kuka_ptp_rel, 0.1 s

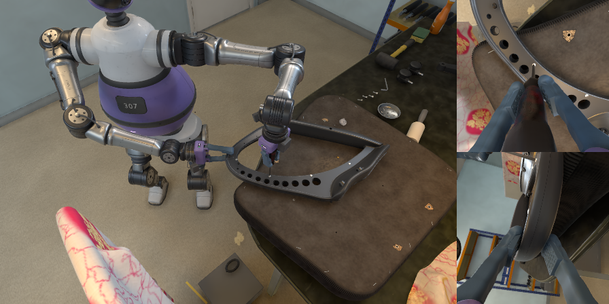R joints 69 -24 -109 60 -116 -16 104, 337 400 132, -5 100 -4, -1 -4 -100, 24. L joints 105 81 -90 92 -87 105 -116, 424 540 245, -1 0 -100, -79 61 1, 16. Torso joints 267. Camera 941 490 983, -58 -9 -81, -11 99 -3

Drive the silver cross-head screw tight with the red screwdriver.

R: GRIP(0.0)
L: PTP_REL {A1 -0.16, A2 -0.09, A3 0.41, A4 -0.06, A5 -0.15, A6 0.41, A7 -5.83}
L: GRIP(0.0)
